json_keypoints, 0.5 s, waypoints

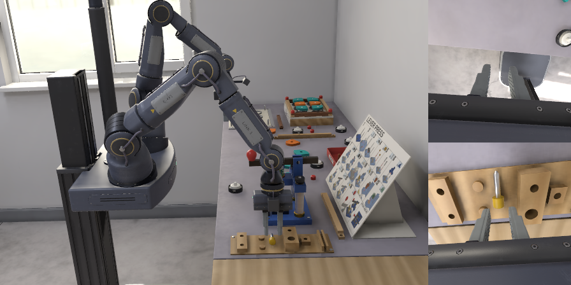R 504 -326 54, -1 -13 -99, 100 -1 0, 28. L 367 275 227, 0 0 -100, 0 -100 0, 28. Base. Camera 406 -1514 772, -5 94 -34, 100 3 -5
{"right": {"points": [504.4, -310.9, 173.3, 479.8, -326.3, 54.5, 527.6, -326.7, 54.2]}, "left": {"points": [367.3, 275.5, 347.1, 367.1, 251.3, 227.2, 367.2, 299.2, 227.1]}, "base": [0.0, 0.0, 0.000]}

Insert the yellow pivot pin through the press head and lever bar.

{"right": {"points": [502.7, -310.7, 139.1, 478.4, -326.4, 20.2, 526.2, -327.6, 20.2]}, "left": {"points": [367.8, 275.7, 346.9, 367.5, 251.6, 227.0, 367.4, 299.5, 226.9]}, "base": [-0.4, -0.7, 0.001]}
